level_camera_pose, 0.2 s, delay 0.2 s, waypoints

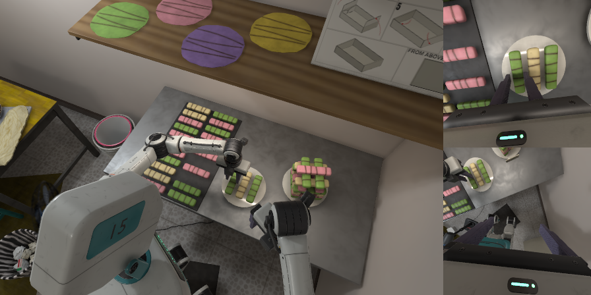R 108 763 141, 0 100 0, 60 0 -80, 128. L 14 1108 488, 0 100 0, 92 0 -40, 36. Base. Camera 1175, -3 86 50, 100 3 0
R527691285500600500560500420128 L504777372500600500592500460036 B500500500

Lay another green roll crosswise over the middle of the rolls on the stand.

L498774372500600500592500460036
